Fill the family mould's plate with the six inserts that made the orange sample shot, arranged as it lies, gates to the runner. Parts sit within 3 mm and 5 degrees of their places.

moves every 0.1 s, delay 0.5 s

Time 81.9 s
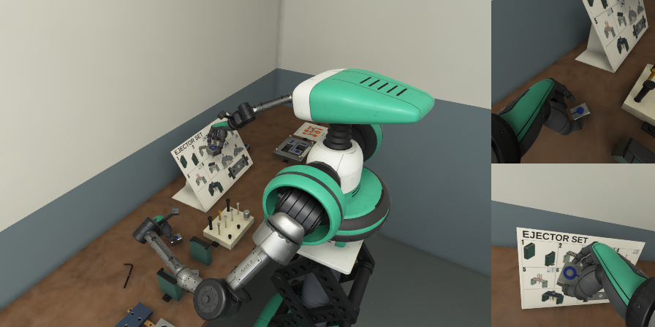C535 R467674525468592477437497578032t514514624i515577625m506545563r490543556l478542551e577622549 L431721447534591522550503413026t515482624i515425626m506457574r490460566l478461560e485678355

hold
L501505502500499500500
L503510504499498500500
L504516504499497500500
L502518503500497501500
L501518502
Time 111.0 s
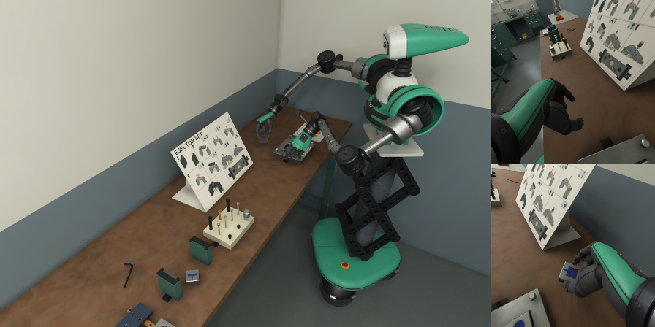C535 R528714614508591459403498475022t515521624i515573625m506545563r490542556l478542551e614636680 L552710566464591519551502586025t515481624i515425625m507457574r490460566l479461560e602672497

R531505495499475499500e498504498
R522503497499481499500
R514502498500487499500
R507501499
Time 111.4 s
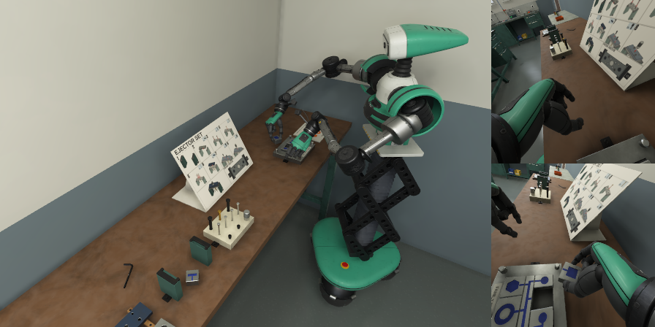C535 R548714613525591467424497435022t515521624i515573625m506545563r490542556l478542551e621641684 L552709566464591519551502586025t515481624i515425625m507457574r490460566l479461560e602672497

R503500499500498500500
hold
hold
R498501501
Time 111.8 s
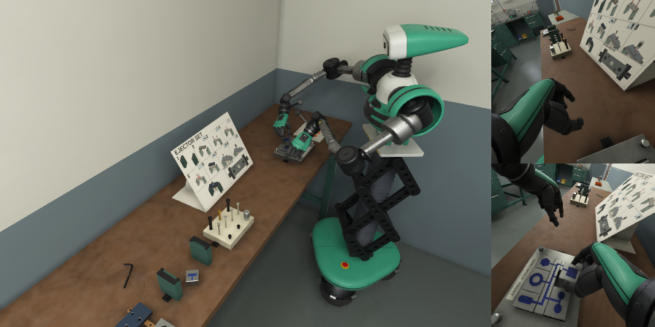C535 R558716612534591475446497416022t516521624i515573625m506545563r490542556l478542551e620643683 L552709566464591519551502586025t515481624i515425625m507457574r490460566l479461560e602672497

R497504502500499500500
R498507502
R500508501500499499500
R502507499498500496500
